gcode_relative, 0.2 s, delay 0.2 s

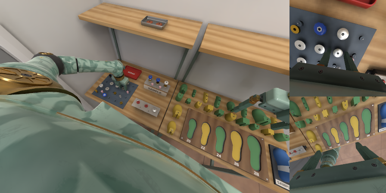R 405 -242 292, 0 0 -100, 0 -100 0, 110. L 377 417 19, 0 1 -100, 10 -99 -1, 41. Base. Head 32 59. Camera 94 36 632, 43 27 -86, 54 -84 0

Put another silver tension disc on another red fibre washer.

T2 G91 G1 X0.2 Y0.1 Z-0.5 A0.0 B0.0 C0.0 S19.5
